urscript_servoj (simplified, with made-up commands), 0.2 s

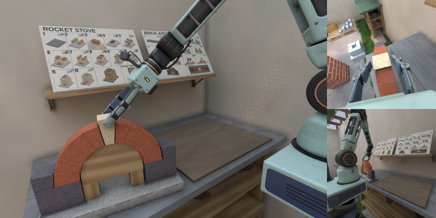R joints -2 19 31 117 63 28 -103, 435 400 1069, 15 72 -68, 98 -20 1, 71. Torso joints 367. Base. Camera -68 524 1222, 81 -51 -27, -54 -84 -5
servoj([-0.0345, 0.3329, 0.5393, 2.0402, 1.1067, 0.4800, -1.8006])
rq_move(123)
set_torso([0.367])
set_base([0.000, 0.000, 0.0000])

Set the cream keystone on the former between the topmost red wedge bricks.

servoj([-0.0507, 0.2767, 0.5164, 2.0175, 1.0423, 0.5303, -1.6981])
set_base([0.000, 0.000, 0.0001])
